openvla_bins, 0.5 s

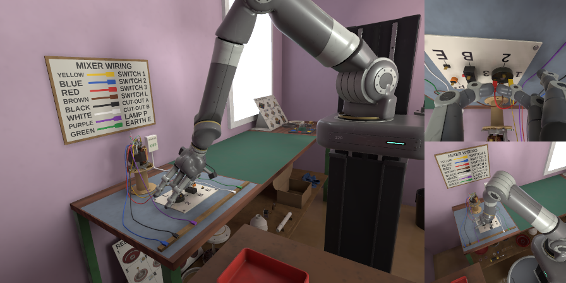R -116 177 883, -36 81 46, -57 19 -80, 3, tips 0 -14 158, 30 94 176, 0 12 160, -30 94 176. Base. Camera 424, -7 -97 -25

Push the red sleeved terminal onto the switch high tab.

128 127 128 96 138 84 0 128 128 128 128 128 128 128 128 128 128 128 128 128 128 128
